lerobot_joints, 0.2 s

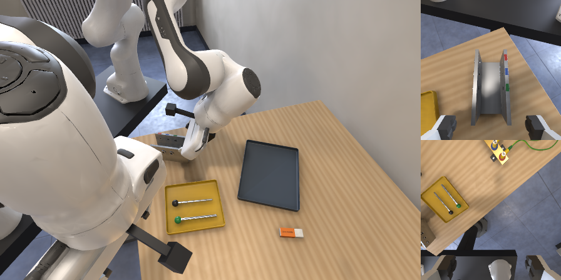R joints 5 2 2 105 0 73 8, 630 -286 296, 0 0 -100, 0 -100 0, 80. L joints 13 25 13 101 18 82 35, 529 64 104, -57 -16 -81, -27 96 1, 80. Camera 783 -335 657, -25 58 -77, 91 42 2
{"right_j1.pos": 5.0, "right_j2.pos": 2.4, "right_j3.pos": 2.5, "right_j4.pos": 104.5, "right_j5.pos": -0.1, "right_j6.pos": 73.1, "right_j7.pos": 7.5, "right_grip.pos": 100, "left_j1.pos": 13.4, "left_j2.pos": 25.4, "left_j3.pos": 12.8, "left_j4.pos": 101.4, "left_j5.pos": 17.8, "left_j6.pos": 82.3, "left_j7.pos": 35.4, "left_grip.pos": 100}

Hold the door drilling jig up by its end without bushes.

{"right_j1.pos": 5.0, "right_j2.pos": 2.4, "right_j3.pos": 2.5, "right_j4.pos": 104.5, "right_j5.pos": -0.1, "right_j6.pos": 73.1, "right_j7.pos": 7.5, "right_grip.pos": 100, "left_j1.pos": 13.3, "left_j2.pos": 25.2, "left_j3.pos": 12.8, "left_j4.pos": 101.6, "left_j5.pos": 17.9, "left_j6.pos": 82.1, "left_j7.pos": 35.2, "left_grip.pos": 100}
